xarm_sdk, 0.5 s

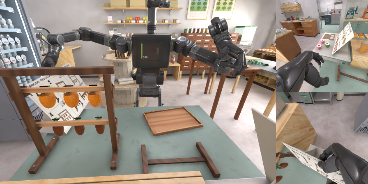R 388 -579 272, 51 52 -68, 15 -84 -53, 0, tips 16 39 124, 22 51 126, 5 51 124, -13 50 122, -27 48 109. L 520 302 343, 36 -35 -86, -71 -71 -1, 51, tips 15 -14 125, 24 -80 125, 6 -80 126, -10 -40 66, -21 -39 59. Base. Camera 1063 -20 491, -90 -7 -43, -8 100 -1
right.set_servo_cartesian([387.5, -579.3, 272.3, -142.4, -30.2, -11.3])
right.set_gripper_position(0)
right.move_thumb(15.7, 39.2, 123.9)
right.move_index(21.5, 51.2, 125.5)
right.move_middle(5.3, 51.3, 123.6)
right.move_ring(-12.9, 49.9, 121.7)
right.move_little(-27.3, 48.1, 108.7)
left.set_servo_cartesian([520.3, 301.8, 342.6, -179.7, -30.2, -45.2])
left.set_gripper_position(452)
left.move_thumb(15.2, -13.7, 124.5)
left.move_index(23.8, -79.6, 125.3)
left.move_middle(5.8, -79.9, 125.5)
left.move_ring(-10.1, -40.4, 65.7)
left.move_little(-21.2, -39.2, 59.4)
base.move(0.0, 0.0, 0.0)

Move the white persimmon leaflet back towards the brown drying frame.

right.set_servo_cartesian([380.4, -535.8, 309.1, -136.8, -31.0, 6.3])
right.move_thumb(20.2, 76.0, 102.3)
right.move_index(18.4, 28.4, 113.5)
right.move_middle(4.3, 45.3, 121.6)
right.move_ring(-11.7, 44.5, 119.1)
right.move_little(-26.6, 47.9, 108.8)
left.set_servo_cartesian([520.0, 302.1, 342.7, -179.7, -30.2, -45.2])
left.set_gripper_position(456)
left.move_thumb(15.2, -13.8, 124.5)
left.move_index(23.8, -79.8, 125.3)
left.move_ring(-10.2, -40.3, 65.7)
left.move_little(-20.9, -39.3, 59.4)
base.move(0.1, -0.1, 0.0)
